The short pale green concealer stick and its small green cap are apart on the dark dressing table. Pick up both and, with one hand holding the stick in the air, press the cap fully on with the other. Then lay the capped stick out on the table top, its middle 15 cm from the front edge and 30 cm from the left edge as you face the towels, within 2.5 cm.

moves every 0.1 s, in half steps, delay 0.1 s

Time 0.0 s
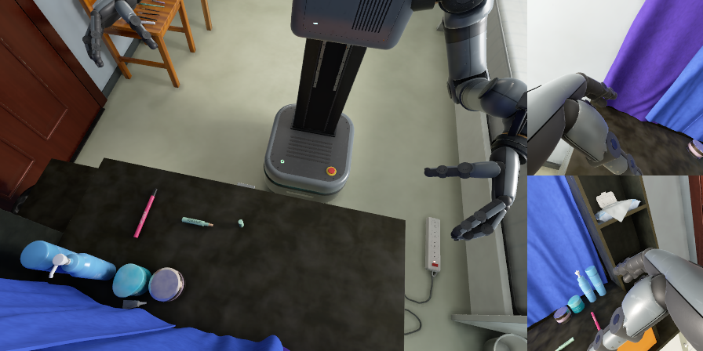C564 R423610380535549420413486452096t517487622i529606624m506607625r482607621e471632496 L582622296413546484484503599096t517513622i529394624m506393625r482393621e644656397

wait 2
Lr501511502
Lr504542495
Lr505563468
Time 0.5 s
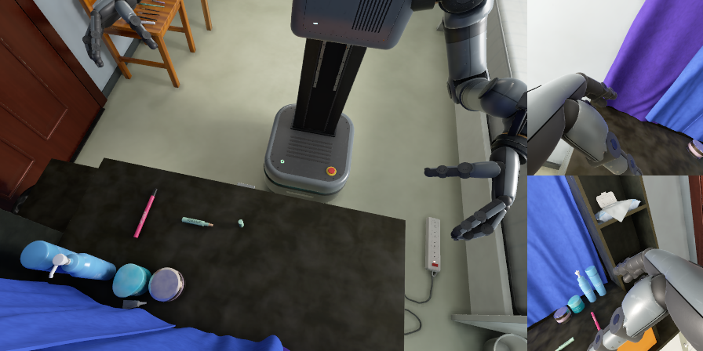C564 R423610380535549420413486452096t517487622i529606624m506607625r482607621e471632496 L582622296413546484484503599096t517513622i529394624m506393625r483401622e644656397

Lr504551450
Lr501523457
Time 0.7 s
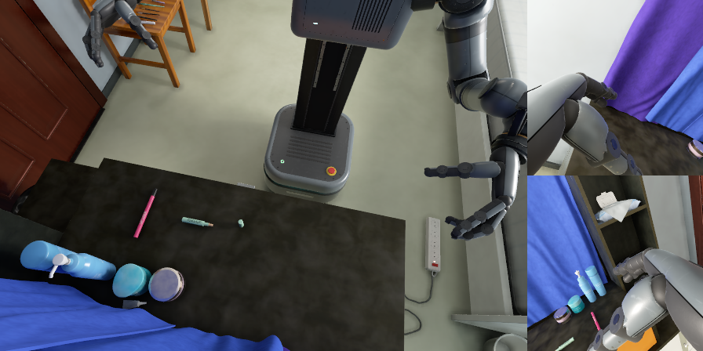C564 R423610380535549420413486452096t517487622i529606624m506607625r482607621e471632496 L582622296413546484484503599096t517513622i529394624m506393625r487450603e644656397

hold
Lr500501493
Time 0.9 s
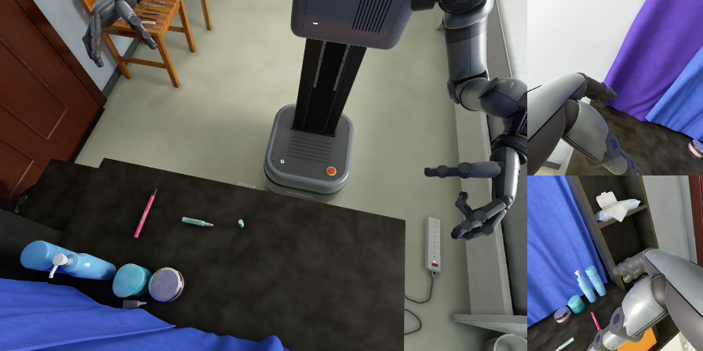C564 R423610380535549420413486452096t517487622i529606624m506607625r482607621e471632496 L582622296413546484484503599096t517513622i529394624m506393625r487461573e644656397

Lr500499495
Rm500498500
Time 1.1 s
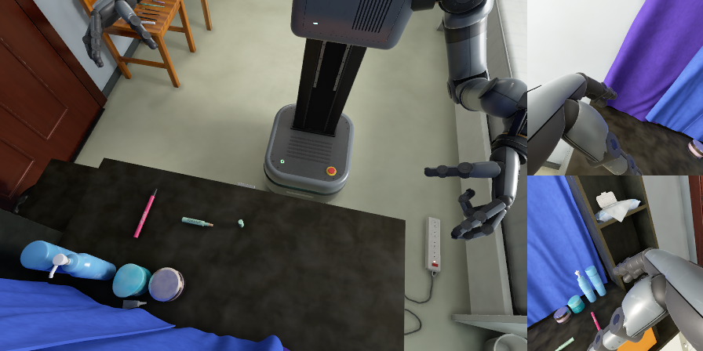C564 R423610380535549420413486452096t517487622i529606624m506607625r482607621e471632496 L582622296413546484484503599096t517513622i529394624m506393625r487461570e644656397

Rm500481499r501490501
Rm500456486r504458495
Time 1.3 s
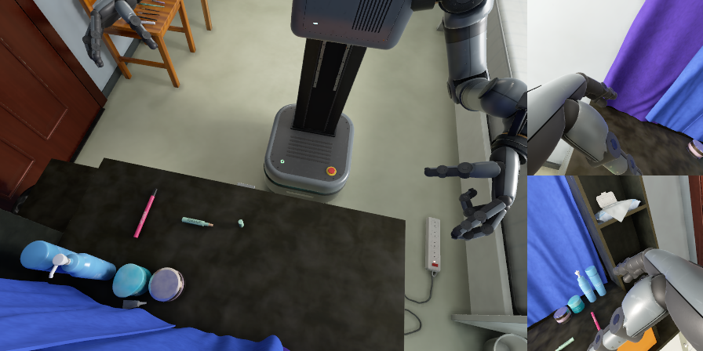C564 R423610380535549420413486452096t517487622i529606624m506605625r482606621e471632496 L582622296413546484484503599096t517513622i529394624m506393625r487460567e644656397

Ri500499500m500445464r505437468
Rm500459458r503450449
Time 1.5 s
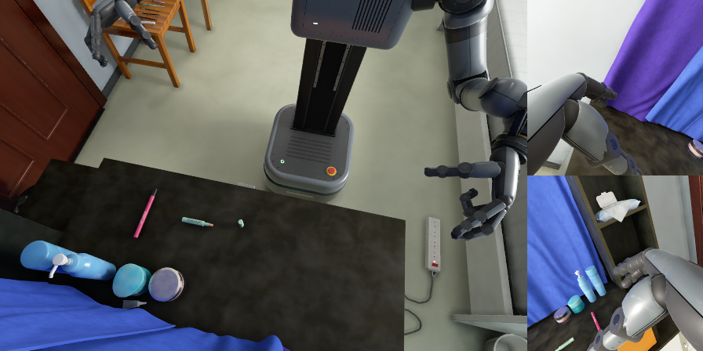C564 R423610380535549420413486452085t517487622i529606624m506572617r485577620e471632496 L582622296413546484484503599096t517513622i529394624m506393625r487460567e644656397

Rm500483470r501478455
Rm500496487
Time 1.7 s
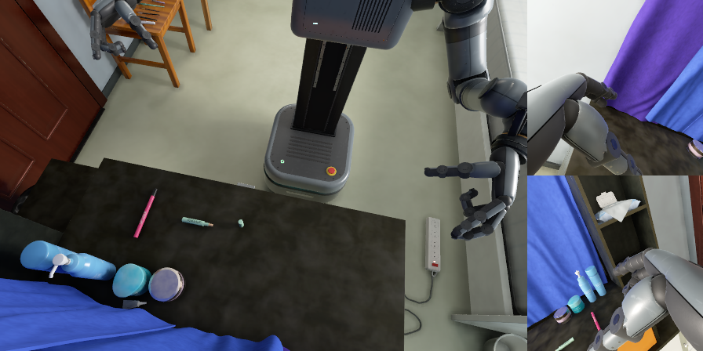C564 R423610380535549420413486452072t517487622i529605624m506545586r487541581e471632496 L582622296413546484484503599096t517513622i529394624m506393625r487460567e644656397

Rm500499494r500500492
Ri500499501m500500495 Lt500499500
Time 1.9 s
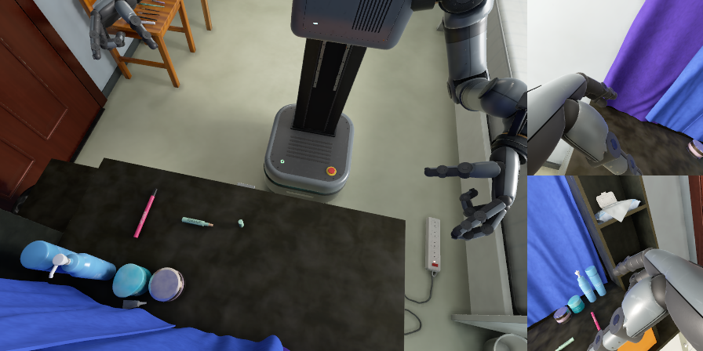C564 R423610380535549420413486452071t517487622i529605624m506544579r487540569e471632496 L582622296413546484484503599096t517513622i529394624m506393625r487460567e644656397

R502502490503498501500t500506502i499489502 L487502501498502496500t500494502i499506501m500506500
R504506474504494500500t500511502i498484500 L470504501498506492500t500489502i499511501m500512500
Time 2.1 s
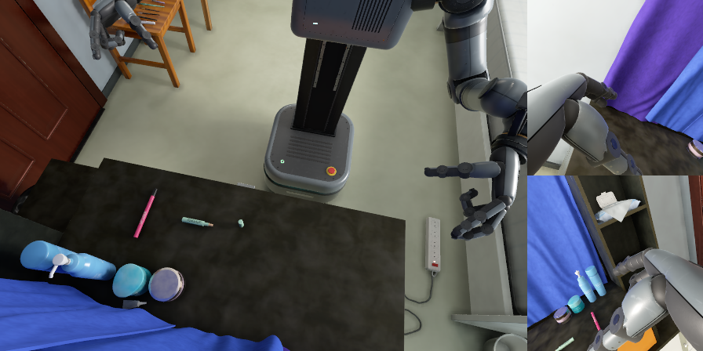C564 R423611380535549421413486452071t517487622i529604624m506544576r487540567e470632495 L582622296413546485484503599096t517513622i529394624m506393625r487460567e644656396

R505514449509490500500t500512501i499487498 L441506501497510484500t500486501i499511500m500512500
R508520426514486502500t500511499i499490492 L413512502495514476500t500489500i499512500m500512500
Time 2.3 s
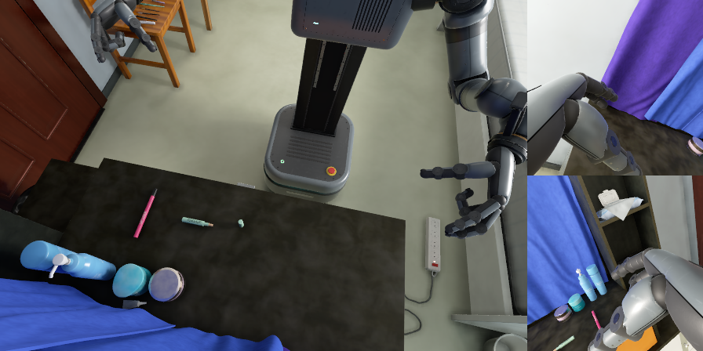C564 R424612376538551423415487450056t517495624i528591625m506544575r487540567e465630493 L577623296414550487487504599085t517504624i528403625m506402625r487460567e644655393

R509524410517484503500t500510494i499489486 L393516503495516469500t500491499i499512500m500512500
R510528403520482504500t500512487i499489487 L385516504494518468500t500495500i499506500m500510500
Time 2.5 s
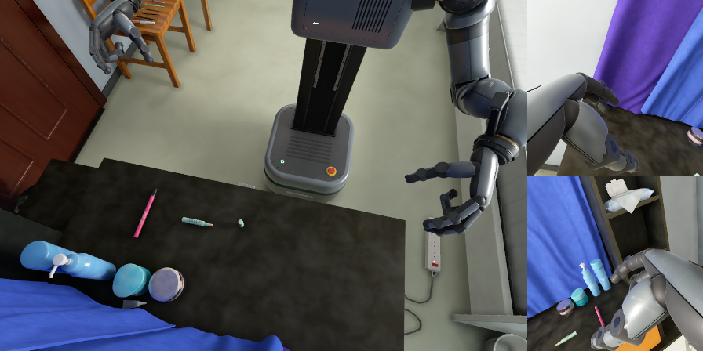C564 R425614367542556428418489444046t517502623i527584620m506544575r487540567e455627488 L567625297419559491494507600071t517497624i527410625m506409625r487460567e642653385

R513530399520480504500t500512485i500496493 L382516506493520466500t500494500i500505500m500505500
R513530399520480504500t500510490i500497498 L380518507493520466500t500492500i500503500
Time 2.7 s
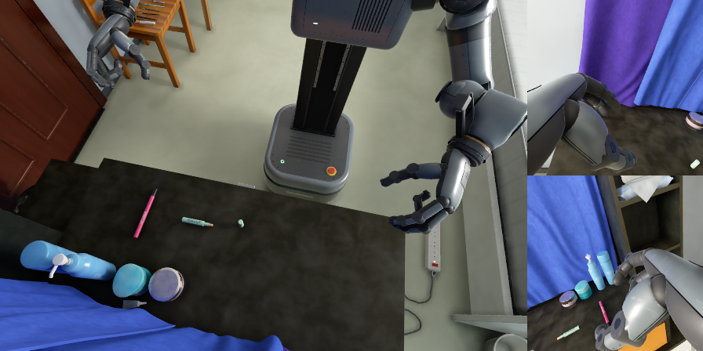C564 R426617356546562436423492437033t517511615i527577610m506544575r487540567e445622480 L554627297427568495502510599062t517494624i527415625m506415625r487460567e638650376

R513532399519482502500t500502500i500496499 L379520505494520468500t501479498i499510500m500508499r500500498
R514536401519482502500t501511500i499486495m500499498r500500498 L380522507494520468500t500498500i500502500m500502500r500499500
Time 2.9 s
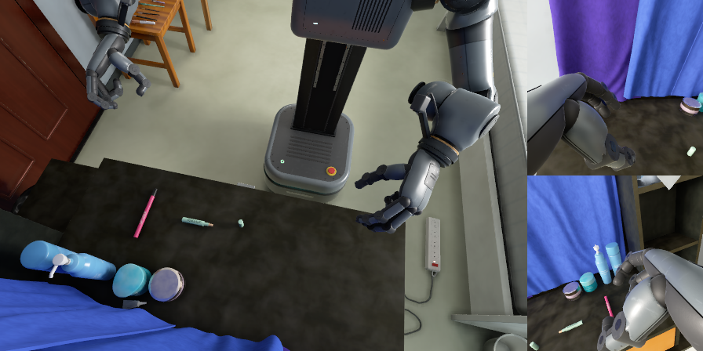C564 R428621345550567445428496431027t517517609i527576609m506544575r487540567e437617470 L541630298437577498511511599055t517488624i527417625m506416625r487460567e631647367

R515540403520480504500t501506497i500495498m500499499r500500499 L382526506493520466500t500505500i500498500m500499500r500500501
R513544404520480504500t501514493i499491496m500500497r500500498 L382528506493520466500r500500501
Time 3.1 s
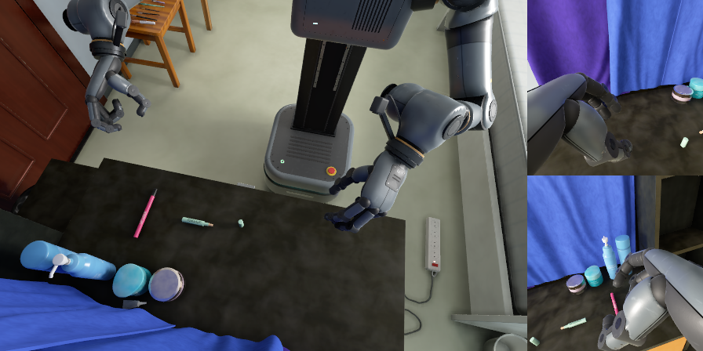C564 R430625335553571454433501426018t518521610i526568607m506544574r487540566e431611458 L528633299447585501520512597046t517482623i526421625m506420624r487459566e623643359

R513550408520482504500t499496499i500507503m500500501r500500501 L383530508494520468500
R513556413517482503500t499493501m500500502 L383536508494520468500
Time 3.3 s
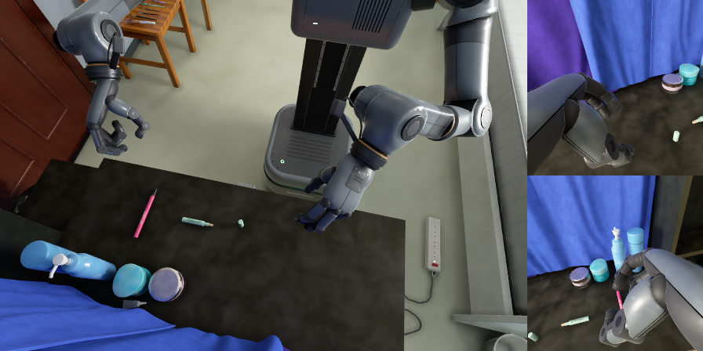C564 R431631325555576464439506421011t518527606i526565606m506544573r487540565e428609446 L515636299459591502529511595054t517489623i527418625m506417624r487460567e612638352

R512566420517482503500 L386546506493522466500
R513578428517482503500 L391556506492522464500
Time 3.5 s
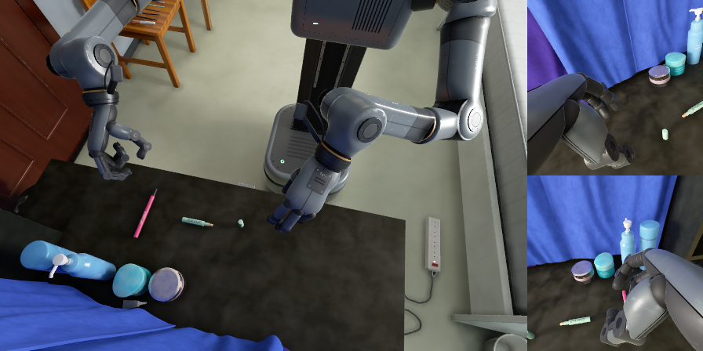C564 R432637316556578473444511418021t517520607i526572609m506544575r487540566e428612434 L502641300472596503538508592055t517489623i527417625m506417624r487460567e601632349

R514578445514484502500i500501500 L411562508494520468500e412456490
R513570466511488504500 L437562507495516474500e439456491
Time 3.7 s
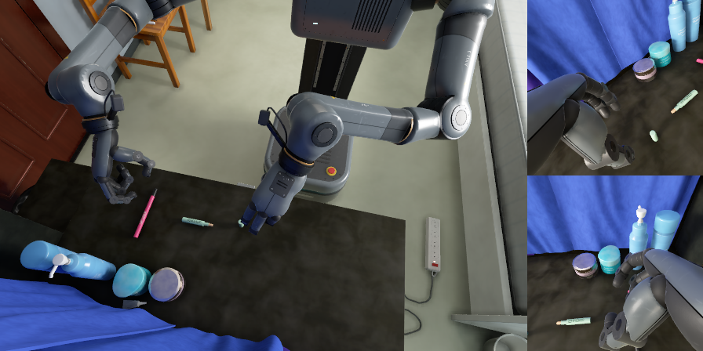C564 R432646309557580482450516415024t517519608i526574609m506544575r487540566e430616424 L491648301487599502547505588055t517489623i527417625m506417624r487460567e590627347

R510554484506492504500 L466552502496512482500e464468494
R506534495503496501500 L486538502498508490500e482488499
